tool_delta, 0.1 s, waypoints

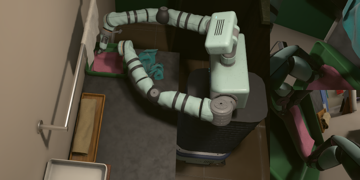R -184 1422 984, -45 89 -5, -9 -10 -99, 0, tips 12 29 105, 18 40 105, 4 41 106. L -61 1423 985, -31 95 -1, -9 -4 -100, 0, tips 12 -27 104, 17 -38 104, 5 -39 106. Base. Camera 1471, 1 89 46, 100 -2 0

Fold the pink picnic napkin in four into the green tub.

R503491511500500500500t502521493i498488495m500493496 L504492511501500499500t503484495i499509496m499506496 B500500500
